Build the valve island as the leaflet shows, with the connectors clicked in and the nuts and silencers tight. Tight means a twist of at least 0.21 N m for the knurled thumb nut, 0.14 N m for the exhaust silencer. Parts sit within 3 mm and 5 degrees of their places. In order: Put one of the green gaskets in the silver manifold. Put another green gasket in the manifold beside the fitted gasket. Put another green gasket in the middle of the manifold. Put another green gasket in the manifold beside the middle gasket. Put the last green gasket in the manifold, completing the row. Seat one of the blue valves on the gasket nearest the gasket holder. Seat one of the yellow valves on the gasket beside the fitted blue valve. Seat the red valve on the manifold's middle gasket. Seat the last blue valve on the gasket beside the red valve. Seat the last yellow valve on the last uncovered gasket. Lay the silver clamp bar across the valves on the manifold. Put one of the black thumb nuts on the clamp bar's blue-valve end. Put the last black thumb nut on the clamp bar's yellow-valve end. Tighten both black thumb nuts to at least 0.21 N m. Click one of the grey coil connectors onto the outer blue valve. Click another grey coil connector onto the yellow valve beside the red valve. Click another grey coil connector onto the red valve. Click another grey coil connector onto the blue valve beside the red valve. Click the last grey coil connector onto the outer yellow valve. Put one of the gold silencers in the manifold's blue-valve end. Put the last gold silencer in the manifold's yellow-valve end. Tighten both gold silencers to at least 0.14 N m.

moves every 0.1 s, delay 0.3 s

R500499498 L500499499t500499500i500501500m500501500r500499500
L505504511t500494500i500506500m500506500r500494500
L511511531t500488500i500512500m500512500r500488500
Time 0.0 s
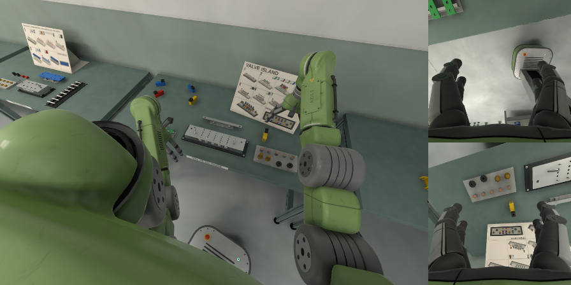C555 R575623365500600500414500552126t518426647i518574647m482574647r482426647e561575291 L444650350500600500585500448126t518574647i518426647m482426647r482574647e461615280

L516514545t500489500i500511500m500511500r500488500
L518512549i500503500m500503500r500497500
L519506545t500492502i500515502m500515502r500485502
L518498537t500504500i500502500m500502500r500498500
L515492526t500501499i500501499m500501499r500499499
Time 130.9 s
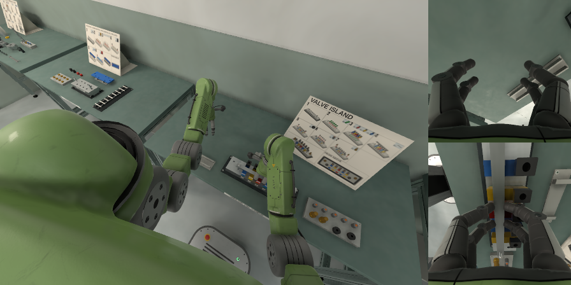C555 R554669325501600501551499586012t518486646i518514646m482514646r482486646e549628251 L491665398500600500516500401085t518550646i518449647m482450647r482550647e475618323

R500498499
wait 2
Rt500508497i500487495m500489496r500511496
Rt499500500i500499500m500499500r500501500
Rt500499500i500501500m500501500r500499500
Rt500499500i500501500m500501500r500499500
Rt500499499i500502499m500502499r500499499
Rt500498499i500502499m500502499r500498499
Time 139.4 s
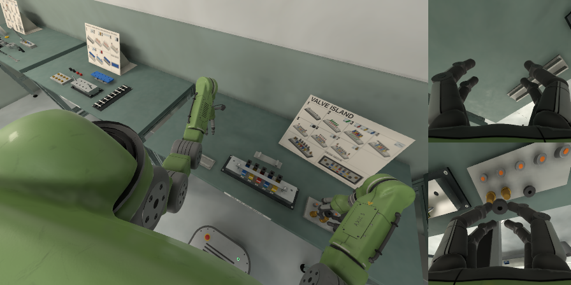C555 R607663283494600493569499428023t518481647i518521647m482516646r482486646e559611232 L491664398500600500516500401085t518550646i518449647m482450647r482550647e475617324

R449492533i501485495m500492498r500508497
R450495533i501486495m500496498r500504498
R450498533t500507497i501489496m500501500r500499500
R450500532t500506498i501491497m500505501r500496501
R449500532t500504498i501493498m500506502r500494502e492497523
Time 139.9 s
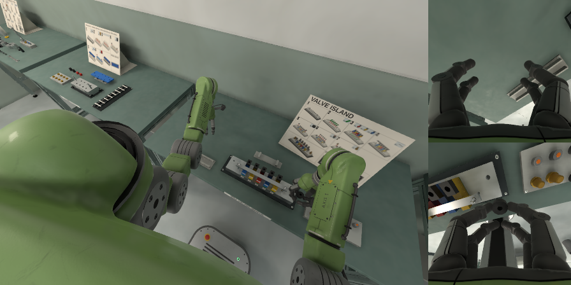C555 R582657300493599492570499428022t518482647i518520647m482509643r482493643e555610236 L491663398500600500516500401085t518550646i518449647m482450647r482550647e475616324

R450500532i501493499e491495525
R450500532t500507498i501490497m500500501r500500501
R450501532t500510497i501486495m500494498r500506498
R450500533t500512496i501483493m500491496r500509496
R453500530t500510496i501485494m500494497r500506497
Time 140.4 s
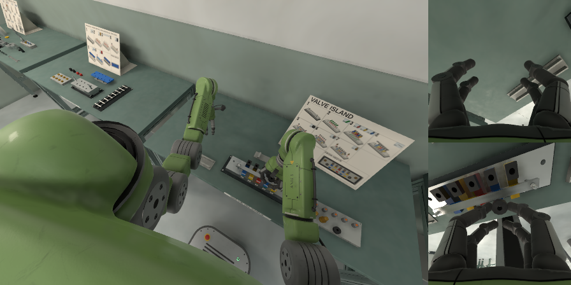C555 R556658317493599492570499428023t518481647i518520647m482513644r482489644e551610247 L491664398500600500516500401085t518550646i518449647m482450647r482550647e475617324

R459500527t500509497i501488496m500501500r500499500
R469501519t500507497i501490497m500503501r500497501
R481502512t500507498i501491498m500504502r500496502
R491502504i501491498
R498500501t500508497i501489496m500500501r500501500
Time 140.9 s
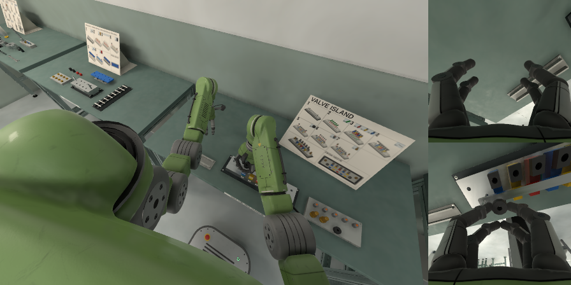C555 R532658333493599492570499428022t518482647i518519646m482508642r482494642e543609262 L491664398500600500516500401085t518550646i518449647m482450647r482550647e475617323

Rt500507498i501489497m500499500r500501500
Rt500506498i501490497m500501500r500499500
Rt500505499i501492498m500503501r500497501
R500501498t500504499i501494498m500504501r500496502
R501503498i501494498r500496501
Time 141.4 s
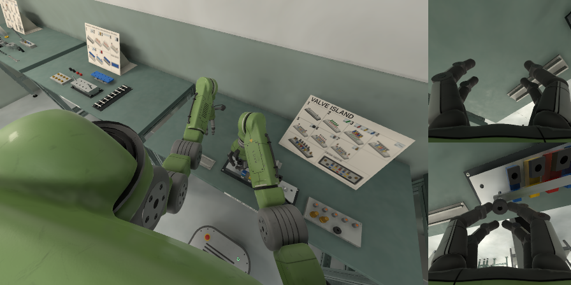C555 R526659337492599493569500428022t518482647i518520647m482511644r482492644e541609266 L491664398500600500516500401085t518550646i518449647m482450647r482550647e475617323

R502505498500494500500i502495499m500503501r500497501
R503505497500486500500t500504498i502495498
R503504496500476500500t500505498i502493498m500500499r500501500
R504502496501469500500i502492497m500498499
R504501497501467500500t500507498i502488496m500495498r500505498
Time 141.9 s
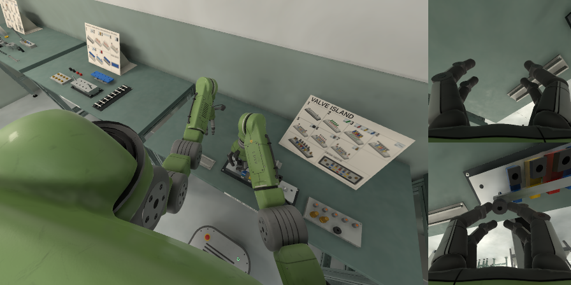C555 R527660337493599492571500430023t518481647i518520647m482515645r482487645e542610266 L491664398500600500516500401085t518550646i518449647m482450647r482550647e475617323

R504502497500471500500t500510497i502485495m500493498r500508497
R502502497500482500500i502486495
R501500498i502486496r500504499
Rt500508498i502489497m500501501r500499501
Rt500506498i502491498m500504502r500496502
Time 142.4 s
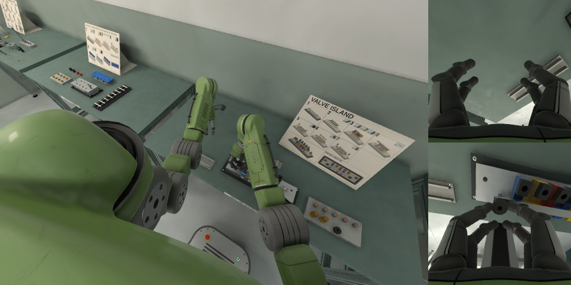C555 R529662336497599490596500473022t518482647i518520647m482511644r482491644e541607266 L491664398500600500516500401085t518550646i518449647m482450647r482550647e475617324

Rt500504498i502493498m500506502r500494502
R501501498t500503499i502494499r500494502
R501502498i502495498m500504501r500495501
R500503498i502495499
R500503498500502500500t500505498i502494498m500501500r500499500
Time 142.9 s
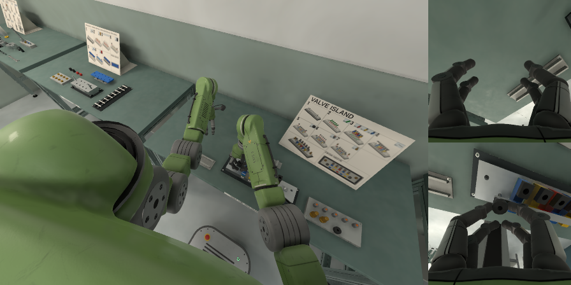C555 R529662336498599490598500479022t518482647i518520647m482512645r482491644e541607265 L491664398500600500516500401085t518550646i518449647m482450647r482550647e475617323

R499501499500514500500t500506498i502493498m500499500r500502500
R497501499500528500500t500506498i502492497m500497499r500503499
R496501501500542500500t500508497i502489496m500495498r500505498
R495500503500551500500i502490496
R495500504500556500500i502490497
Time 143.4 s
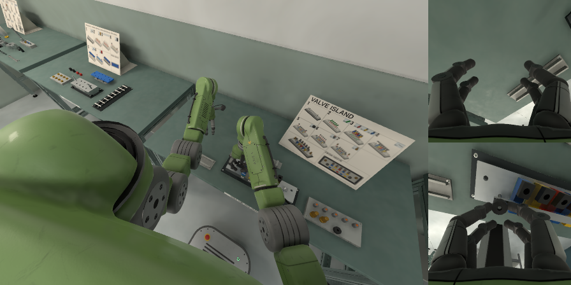C555 R529664336497599490596500471023t518481647i518520647m482515645r482487645e541608265 L491664398500600500516500401085t518550646i518449647m482450647r482550647e475617324

R496500505500558500500i502489497m500498500
R498500506500558500500t500509497i502488496m500498499r500502499
R499500506500558500500i502488496
R501500506500557501500i502488497m500499500
R502500506500556501500i502489497
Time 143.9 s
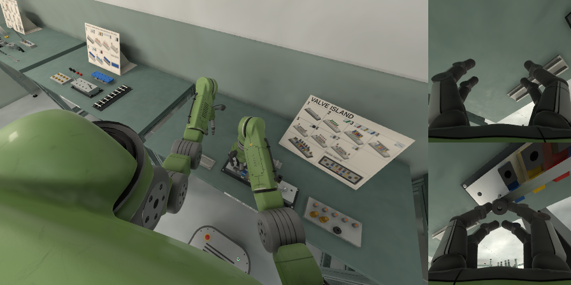C555 R526664338491600496538500408022t518482647i518520646m482511644r482491644e542614265 L491664398500600500516500401085t518550646i518449647m482450647r482550647e475617324

R503500504500551500500t500508498i502489497m500501501
R503500503500542500500i502489497r500499501
R502500501500525500500t500507498i502490497m500502500r500498501
R501500500500510500500t500506498i502492498m500503501r500497502
R500500499t500505498i502493498m500504501r500496501
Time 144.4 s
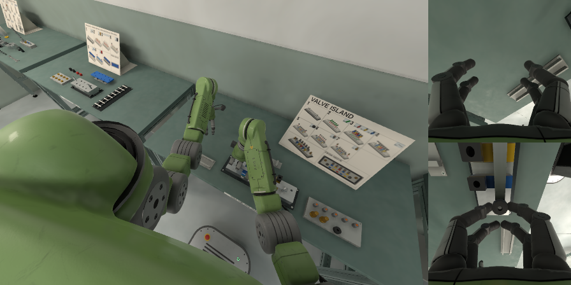C555 R526664342491599506443500418022t518482647i518520647m482509644r482493643e542620264 L491664398500600500516500401085t518550646i518449647m482450647r482550647e475617324

Rt500504499i502494499m500504502r500496502
Rt500503499i501496499m500502501r500498501
R500499499t500501500i500499500m500499500r500501500
R500498499t500499500i500501500m500498499r500502499
Ri500501500m500499499r500501499
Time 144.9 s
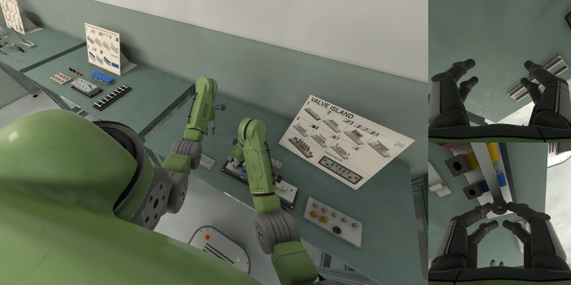C555 R527664343493599507426500432023t518481647i518520647m482514645r482488645e541621264 L491664398500600500516500401085t518550646i518449647m482450647r482550647e475617324

Rt500498500i500502500m500501500r500499500
R500499498t500498500i500502500m500503500r500497500
Rt500495500i500505500m500507501r500492501
Rm500509501r500489501
Ri500502499m500508501r500490501
Rm500506501r500493501
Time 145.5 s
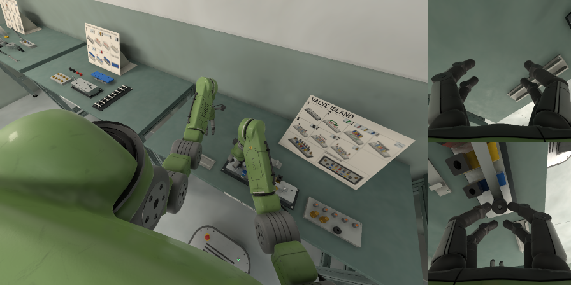C555 R527664343493599507426500432028t518479647i518522647m482514645r482488645e541621264 L491664398500600500516500401085t518550646i518449647m482450647r482550647e475617323

R501498499i500499500r500496501
R504491496500498500500
R509484492500496500500t500500499
R521485483500492500500r500499500
R533493473500488499500
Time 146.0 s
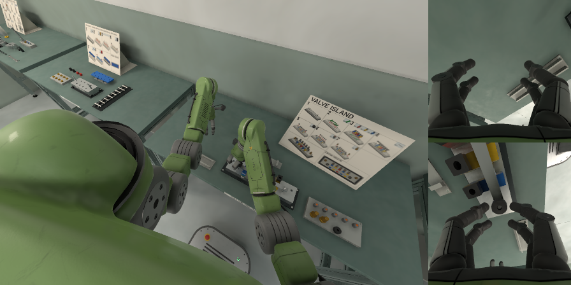C555 R527663343493599507426500432035t518475647i518525646m482524646r482476646e541621264 L491664398500600500516500401085t518550646i518449647m482450647r482550647e475617323

R542498465500484499500
R548499461499481499500
R550499460499480499500
R551499460499479499500
R551499460499479499500
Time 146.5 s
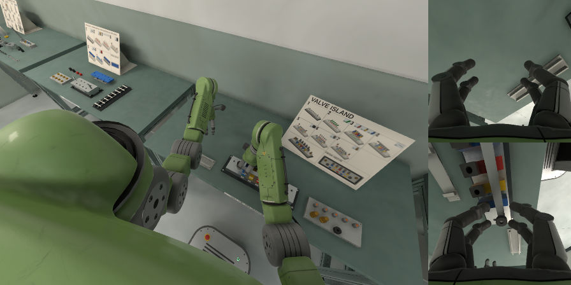C555 R539658333493599507439501421034t518475646i518525647m482524646r482475647e547621255 L491664398500600500516500401085t518550646i518449647m482450647r482550647e475617323

R551500460499480499500
R551500460499480499500
R552500459498479499500
R551502459498479499500
R551506459499480499500
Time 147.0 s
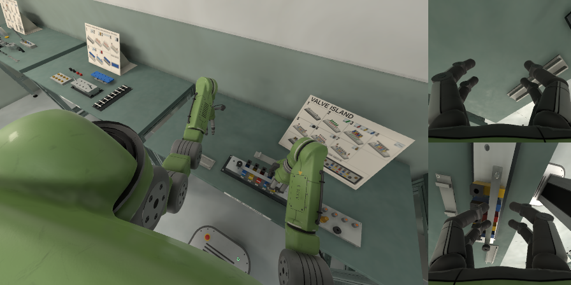C555 R565658313491600504471501404034t518475646i518525647m482524646r482475647e552619239 L491664398500600500516500401085t518550646i518449647m482450647r482550647e475617324

R551510460499480499500
R551513460499480500500
R551514460499480500500
R551515459500480500500
R549514461500480500500
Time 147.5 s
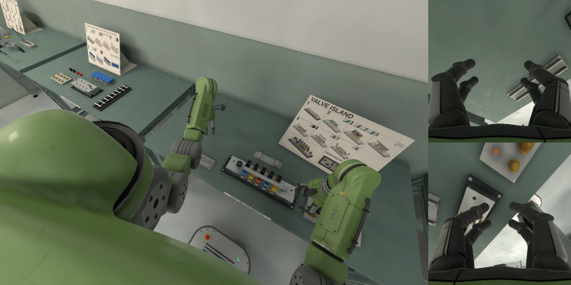C555 R591660293491600500507500400034t518475646i518525647m482524646r482475647e555614230 L491664398500600500516500401085t518550646i518449647m482450647r482550647e475617324

R544515464499482500500
R534520473499486499500
R522525482500491499500
R511520490500495499500
hold
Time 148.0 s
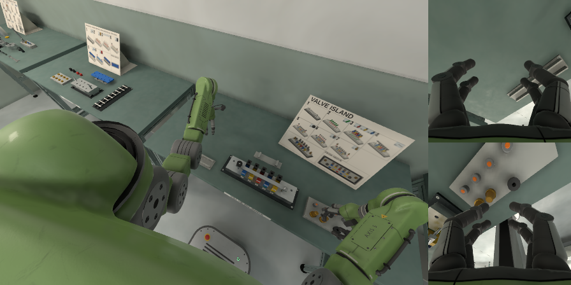C555 R616667273490599496540501408034t518475646i518525647m482524646r482475647e561612230 L491664398500600500516500401085t518550646i518449647m482450647r482550647e475617324

hold
hold
R501505501
R503512502500500499500
R502515502
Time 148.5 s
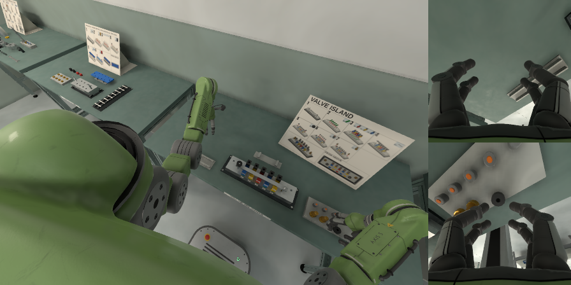C555 R622675269490599495548500412034t518475646i518525647m482524646r482475647e563615230 L491664398500600500516500401085t518550646i518449647m482450647r482550647e475617324

R500513500
R500508499
R500502499
hold
hold
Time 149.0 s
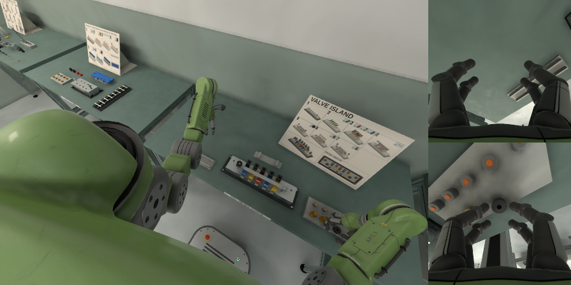C555 R623680270491599495548500412034t518475646i518525647m482524646r482475647e564617230 L491664398500600500516500401085t518550646i518449647m482450647r482550647e475617324

Rt500502500i500497500m500498500r500503500
R500499499t500504500i500495500m500496500r500505500
Ri500495500
Rt500504500i500495500m500496500r500505500
R499500499t500504500i500496500m500496500r500504500
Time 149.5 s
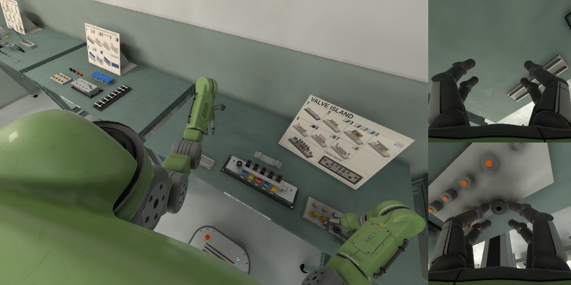C555 R623681270491600495548500412032t518476646i518524647m482523646r482476647e564617230 L491664398500600500516500401085t518550646i518449647m482450647r482550647e475617324

Rt501500500i500498499m500500501r500501500
Rt500505499i500491497m500494498r500507498
Rt500510496i500483493m500487494r500514494
Rt500514495i500480492m500482493r500518493
Rm500488495r500512495
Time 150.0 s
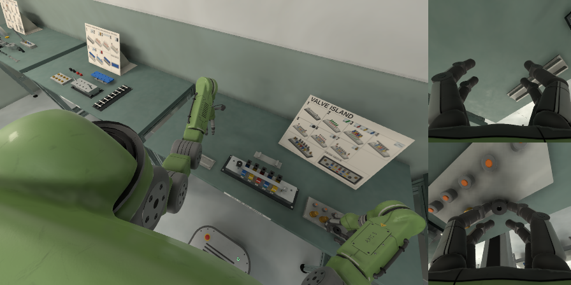C555 R623681270492600495548500412025t518479647i518520647m482519647r482482646e564617230 L491664398500600500516500401085t518550646i518449647m482450647r482550647e475617324

R500493499t500515494i500480492m500492497r500507497 L501498496500501500500t500493501i500505500m500504500r500495500
R499482500t500515495m500493498 L505496490500502500500t500487501i500511500m500510500r500490500
R496472502500499500500 L511495480500505501500t500488500i500511500m500511500r500489500
R489468507 L519494468501509501500i500512500m500511500r500489500
R480472514500498500500 L525494457501512502500t500494500i500512500m500512500r500488500
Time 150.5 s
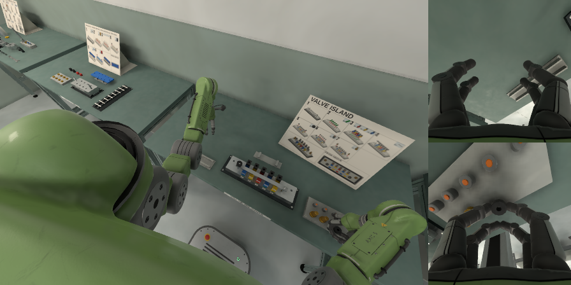C555 R623679269491600495548500412021t518480646i518518646m482507642r482494642e563617230 L492664397500600500515500401079t518546647i518452647m482452647r482548647e475617324

R470480522500496500500t500513495i500481493m500495498r500505498 L529494450500513503500t500496500i500505500m500505500r500495500
R462486529500496501500t500512496i500482494m500496499r500504499 L532494447499514503500t500495500i500505500m500506500r500495500
R458488532500496501500i500483495m500497499r500503499 L532494447499515503500t500498499i500504499m500504499r500496499
R456487534500495501500t500511496i500484494m500498499 L532495447499515503500t500493498i500512497m500512497r500488497
R455488534500495501500t500510496i501485494m500499499r500502499 L532495447499515503500t500498499i500503499m500503499r500497499
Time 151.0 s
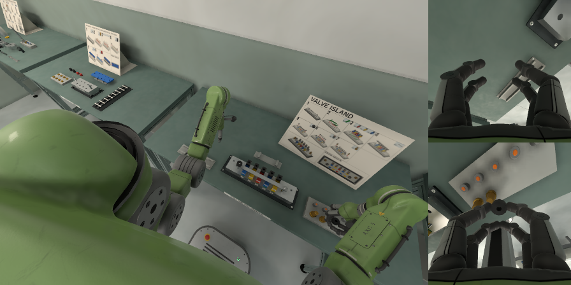C555 R613666277493600495552499414022t518480646i518518646m482506642r482494642e560612230 L503661378497600502497502400051t518534647i518467647m482467647r482533647e477621310

R455488535500495501500t500509497i501487495m500501500r500501500 L531496449499514503500t500493499i500509498m500509498r500491498
R455488534500496500500t500508497i501488496m500501500r500499500 L528497454499513502500t500501501i500495501m500495501r500505501
R456491533501496500500i501487496 L523499462499510502500
R460496530501496501500t500509497i501487496m500499500r500501500 L515499474499507501500
R468501524500497501500t500511496i501485495m500497499r500503499 L508500485499504501500
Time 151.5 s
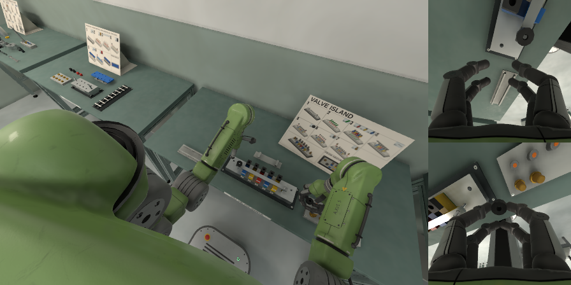C555 R591660295493599493559499419022t518480647i518518647m482508643r482494643e556610234 L520658351492600504471501404035t518527645i518476645m482476645r482524645e479622293

R478502517500498501500i501484494r500504498 Li500499501
R488503509501499501500i501484494r500503499 L501500498
Ri501485494m500498499r500502499
R499500499t500510497i501486495r500501500
hold
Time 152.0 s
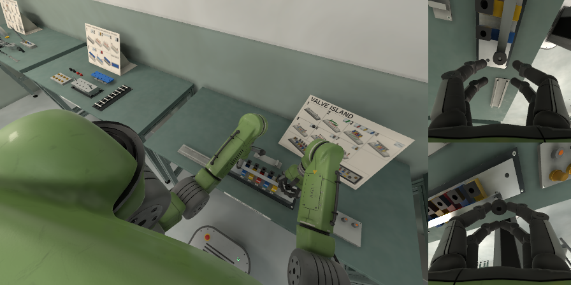C555 R575659308493599492563499422022t518480646i518518647m482507643r482494642e555610240 L525658342490599504462500407044t518529646i518470646m482470646r482530646e480621288

hold
R501501500t500509497i501487496m500499500r500501500 L499505499t500495500i500506499m500505500r500495500
R501502501500499501500i501488496m500501500r500500499 L499511499t500489500i500512499m500511500r500490500
R501504500500493501500t500508497i501488496r500499500 L499513499t500489500i500512500m500511500r500489500e498508499
R502505498500485500500i501488496m500501500 L500511500t500499500i500502500m500502500r500498500e498505498
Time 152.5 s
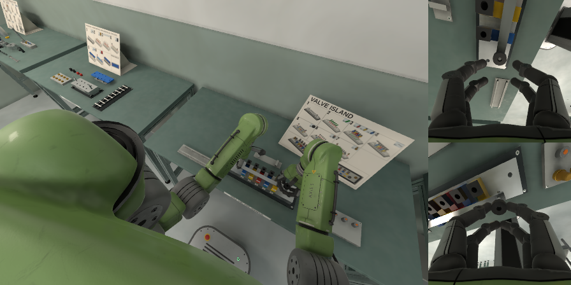C555 R574659308492599493563500422022t518480647i518518647m482507643r482493643e554611241 L525658342490599504462500407044t518529646i518470647m482470646r482530646e480621288

R502504496500476500500t500509497i501488496 L500507499t500495499i500508498m500508498r500492498e499503499
R503502496501469500500t500510496i501486495m500498499r500502499e500497500 L499504499500501499500t500493498i500509497m500508497r500492497e499501499
R503502497501468500500t500511496i501485494m500497499r500503499e499500500 Lt500492498i500510497m500510497r500490497
R503503497500471500500i501485494 Lt500491497i500512496m500508498r500492498
R502501498500482499500i502484494m500497499r500503499 Lt500491497i500514495m500507498r500493498
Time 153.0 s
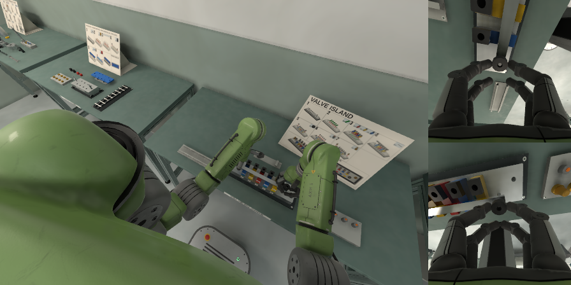C555 R575662308493599491581500441022t518480647i518518647m482508643r482493643e555610241 L526664342490599504462500407024t518520646i518480646m482482645r482518645e479624288

Ri502484494 Lt500489496i500516495m500506498r500494498
Ri502485494 Lt500488496i500517494m500505498r500495498
Ri502485494m500498499r500502499 Lt500487496i500518494m500505498r500495498
Ri502485494 Lt500486495i500519493m500505498r500495498
R499501499i502486495 Li500521493m500506498r500494498
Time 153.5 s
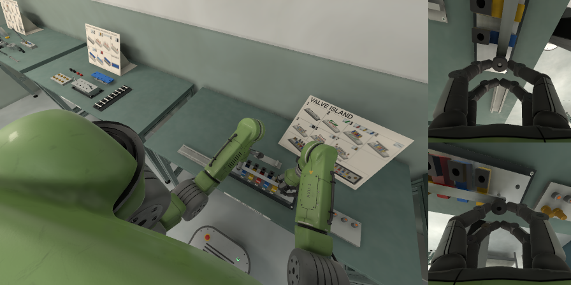C555 R577663307497599490596500471022t518480646i518518647m482507643r482494643e554610241 L525664342491600503462500408022t518519646i518481646m482493642r482507642e479624287

R499503499t500507498i502490497m500502501r500497501 L500500500501503501500i500520493m500505498r500495498
R499503499t500505498i502493498m500506502r500494502 L501500501501514501500
R499503499500502500500i502493498 L502500503500528500500t500488496i500518494m500503499r500497499
R498502500500514500500i502493498r500497501 L503500504500542500500i500516494m500502499r500498499
R496500500500528500500t499508497i502489496m500498499r500502499 L505500504500551500500t500488496
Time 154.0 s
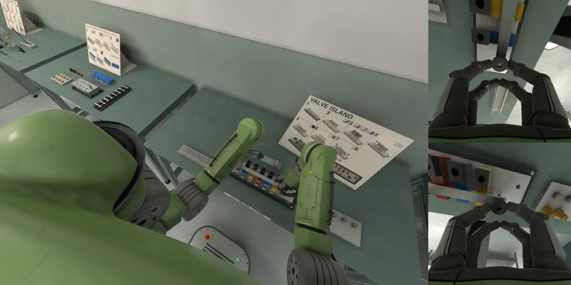C555 R576664307497599490596500471022t519480646i518518647m482508643r482493643e554610241 L526664342491599504458500409022t519519646i518481646m482494642r482506642e479624287

R495500502500542500500t500510497i502486495m500494498r500506498 L506500503500556500500t500489496i500515495m500501499r500499500
R494500503500551500500t500511496i502484494m500492497r500508497 L507500502500556499500i500514495
R495500505500556501500t500513496i502482494m500492497r500508497 L507500500501557499500t500490497m500501500r500499500
R496500506500557501500t500514495i502480492m500493497r500507497 L507500498501557499500
R497500506500557500500i502480492m500493497r500507497 L507500497501557500500m500501500r500499500
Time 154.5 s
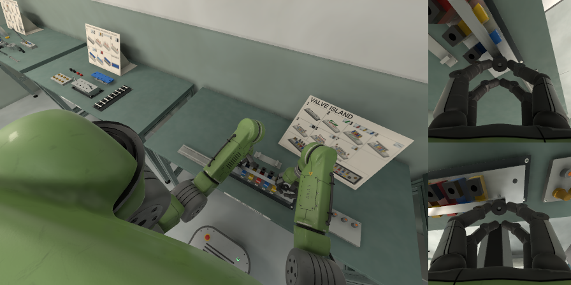C555 R575664308493599492573500432022t518480646i518518647m482509643r482492643e554613241 L528664344497600509405500469022t519519647i518481646m482493642r482507642e478623286

R499500507500557500500i502481493m500495498r500505498 L506500496500556500500
R500500507500557500500t500512495i502482493m500496498r500504498 L505500494500557500500t500491497i500512496m500499500r500501500
R502500507500557500500t500511496i502483494m500497499r500503499 L504500493500557500500t500492497r500502500
R503500506500557500500i502483494 L503500492501557499500i500511497m500498501
R505500505500557500500i502483494r500502499 L501500492500557499500
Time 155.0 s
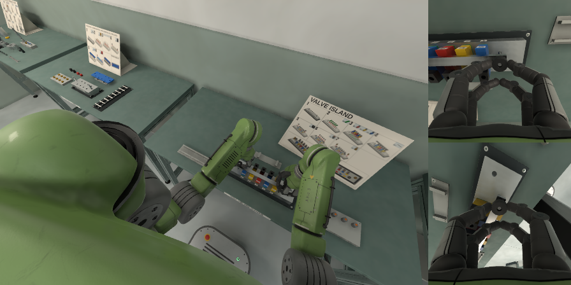C555 R574664312490599502480500402022t518481646i518519647m482507642r482494642e555621241 L532664344507599507424500565022t519519647i518481646m482493643r482507643e476622285

R506500504500558500500t500510497i502484495m500497499 L499500492500557500500t500490497i500513496m500501500r500499500
R507500503500557500500i502484495 L498500492500556500500t500489496i500515495m500503498r500497499
R507500501500557500500i502484494m500498499 L497500492501556500500
R507500500500557500500t500509496i502484494m500499499r500501499 L495500493500557500500t500490496i500514495
R507500498500557500500t500508497i502486495m500500499 L494500494500557500500r500499500
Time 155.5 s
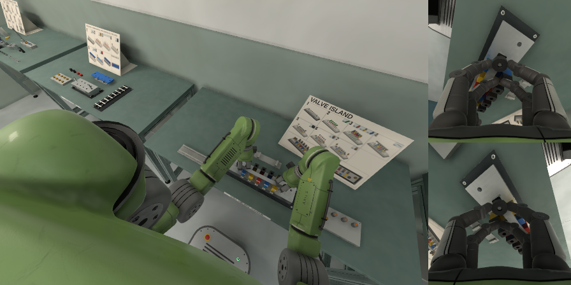C555 R576664315496599510406500466022t518481646i518519647m482507643r482494643e555629241 L534664340511599498516500599022t519519647i518481646m482492643r482509643e476618285

R507500497500557500500i502487495m500501500r500499500 L493500495500557500500
R507500495500557499500t500510497i502484494m500498499r500502499 L492500496501557500500t500489496i500515494r500498499e502494502
R506500494500557499500t500512496i502481493m500494498r500505498 L492500498500557500500t500488496i500516494m500502499r500497498e503499502
R504500493500557500500t500513495i502479492m500493497r500507497 L492500500500557500500m500503499e503499503
R503500493500557500500t500512496i502480493m500494498r500506498 L492500501500555500500i500516495r500497499e502498502
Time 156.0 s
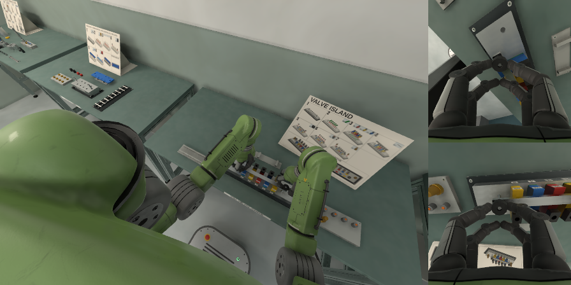C555 R580664315506599508422499563022t518481646i518519647m482508642r482493642e555632242 L531664336504599490592500539022t518519646i518481646m482493642r482508643e477612286

R502500492499557500500t500511496i502481493m500496498r500504498 L493500502500549500500t500487495i500517494r500497499e502499501
R500500492499557500500i502482494m500497499 L495500502500541500500
R498500492500557500500t500510496i502484494m500498499r500502499 L497500501500525500500
R497500492500555500500i502485495 Li500515494r500498499
R496500493500550500500i502485495m500498500r500501500e500492500 Le500505501
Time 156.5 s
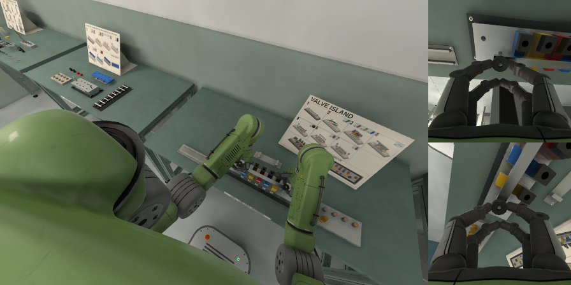C555 R582665311510599499514500599022t518481646i518518647m482507642r482494642e555633244 L527665337495599491585500447022t518519647i518482646m482494642r482507642e478611287

R496500494500542500500t500511496i502484494m500497499r500503499 L500500500500500500500
R497500496500525500500t500512496i502484494
Ri502484494
Rt500511496i502484494
Ri502485494m500498499r500502499 Li500516495m500503499r500497499
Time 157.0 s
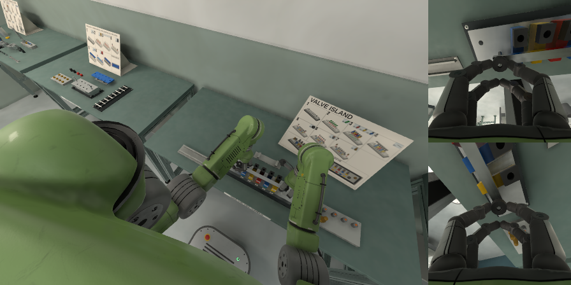C555 R580665308506599492584500554022t518480646i518518647m482507643r482494643e555627243 L527665337494599492576499435022t518519646i518481646m482494642r482507642e478612287

Rt500508497i502489496m500499499 Lt500490497i500513496m500502499
Rt500503499i501496499m500499500r500501500 L499499499t500497499i500504499m500501500r500499500
R500499499500497500500t500499500i500501500m500501500r500499500 L500498499500498500500t500501500i500499500m500499500r500501500
R502497500500486500500t500499500i500501500m500501500 L501498498500487500500t500501500m500498500r500502500
R503497501500472500500t500498500i500501500m500502500r500498500 L503497497500472500500t500501500i500498500m500498500r500502500
R504497503500457500500t500498500i500502500m500503500r500497500 L505497497500458500500t500502500i500498500m500497500r500503500
R503498505500447500500t500495500i500505500m500508501r500491501 L506498497500449500500t500505500i500495500m500492501r500508501
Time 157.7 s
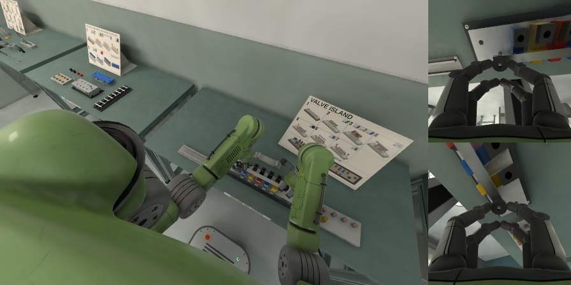C555 R580665308506599492584500554025t518479646i518520647m482508643r482493643e555626243 L527665337494599491578499437025t518521647i518480646m482493642r482508643e478611287

R502499506500442500500t500496500m500512503r500487503 L507499498500445500500i500496500m500488503r500511503
R501499507500442500500t500499500m500512503r500487503 L507500500500444500500t500502500i500498500m500488503r500511503
R500500507500442500500 L507500502500443500500m500491503r500509503
R498500507501442500500m500505501r500495501 L506500503500443500500m500494502
R496499506501442500500r500497501 L505499504500443500500
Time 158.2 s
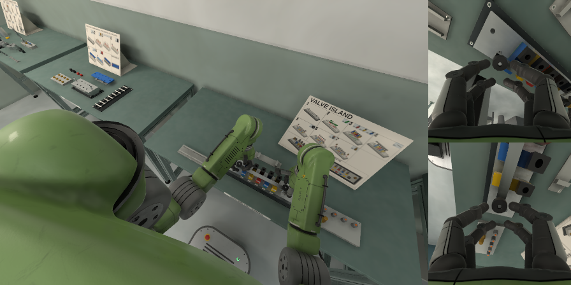C555 R582664311510599498515500599034t518474646i518524647m482518645r482483645e554625242 L530664336502599490599500515034t518526647i518475647m482483644r482517644e478617287

R495499505501442500500 L504499505500444500500r500502500
R494500504500442500500 L503499506499444500500
R493500503500441500500 L502500506499443500500
R492499502501441500500 L500500507500443500500
R492499500501442500500 L498500507500444500500
